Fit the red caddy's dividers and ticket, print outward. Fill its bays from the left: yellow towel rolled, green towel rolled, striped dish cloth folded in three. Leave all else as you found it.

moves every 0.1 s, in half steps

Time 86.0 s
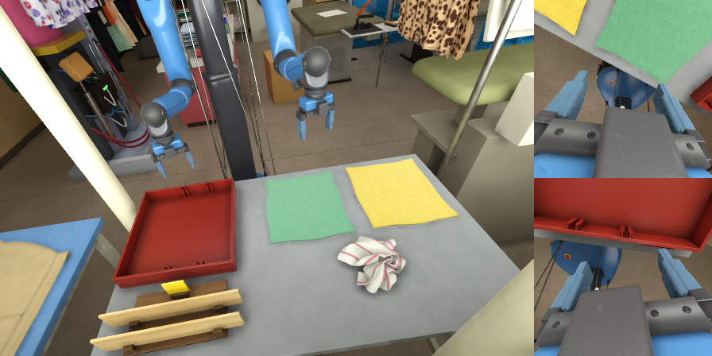C541 R400646437500600500409500458094e401599516 L527622439500600500409500458094e509587513

hold
B501500500
B505498500
B510496499
B514495499
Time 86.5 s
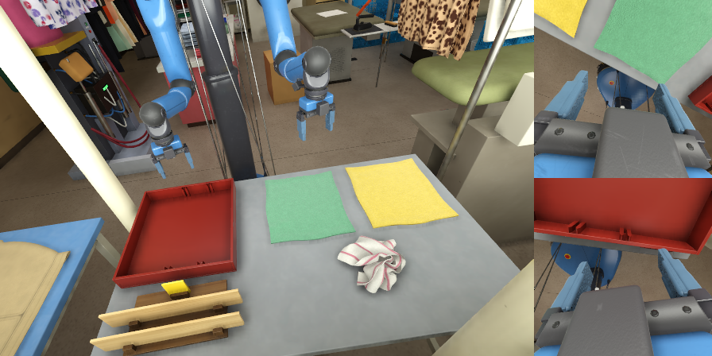C541 R400646434500600500409500458094e401599514 L527622436500600500409500459094e510587511

B518494499
B523492498
B527491498
B529490498
B532489497
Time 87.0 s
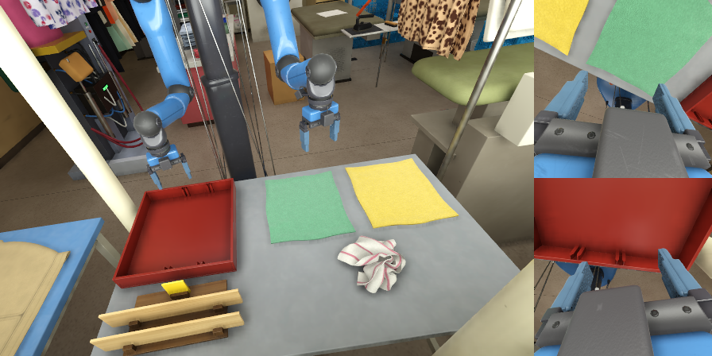C541 R401646419500600500409500459094e403599500 L528622421500600500409500459094e511587497

B534488497
B536488497
B536487497
B537487497
B537487498
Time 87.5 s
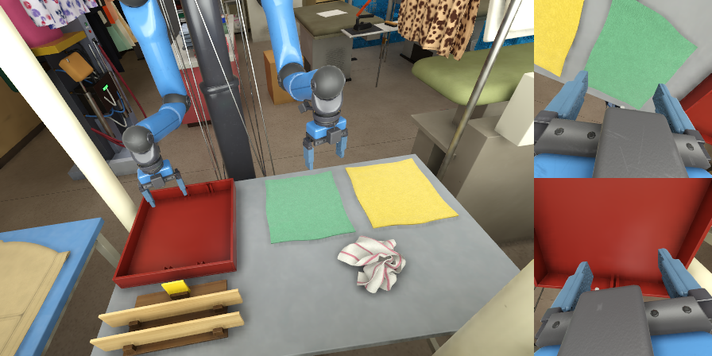C541 R401646398500600500408500460094e404599480 L528622398500600500408500460094e512587475

B536488498
B534488497
B532489497
B529490498
B526491498
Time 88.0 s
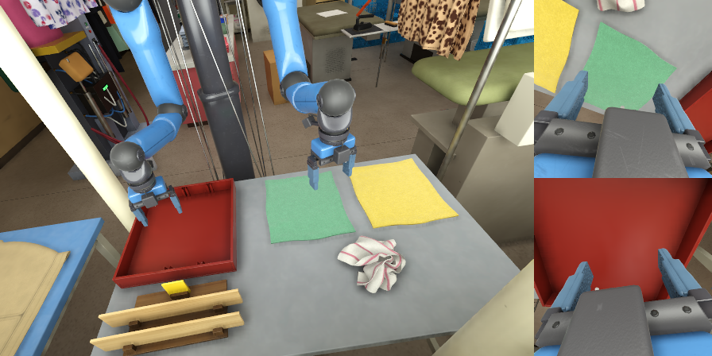C541 R402646380500600500408500461094e405599461 L529622379500600500408500461094e513587455

B522492498
B518494499
B514495499
B510497499
B505498500
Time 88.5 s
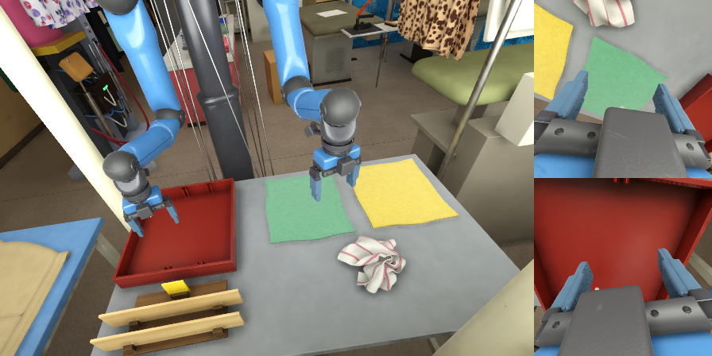C541 R402646371500600500408500461094e405599451 L529622370500600500408500462094e514587445

hold
hold
hold
hold
hold
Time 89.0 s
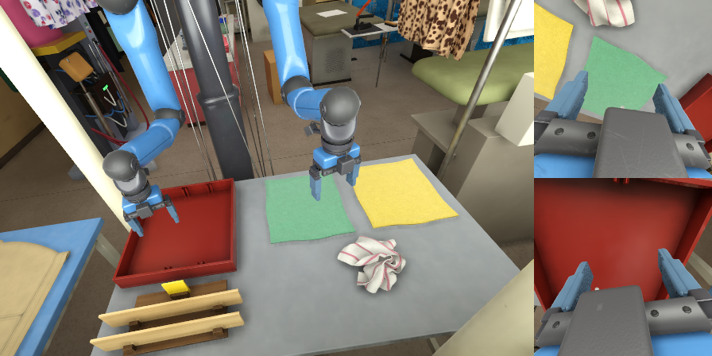C541 R402646372500600500408500461094e405599451 L529622370500600500408500461094e513587445

hold
R500504500 L500504500
R499512502e500512500 L499512502e500512500
R499518502e500520500 L499518502e500520500
R500512500e500516500 L500512500e501516498
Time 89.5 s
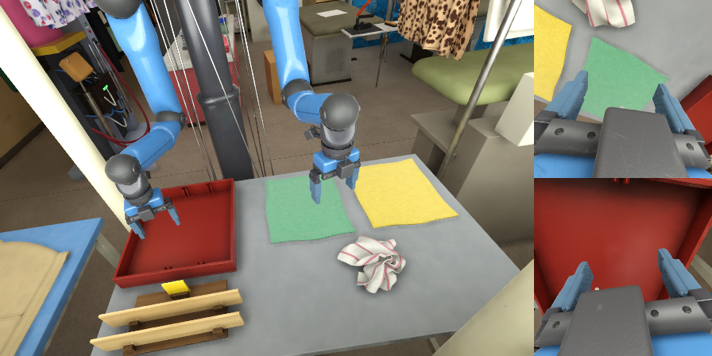C541 R402649372500600500408500461094e405601451 L529625370500600500408500461094e513589445

hold
hold
hold
hold
R505498493500494500500
R513494483499486497491
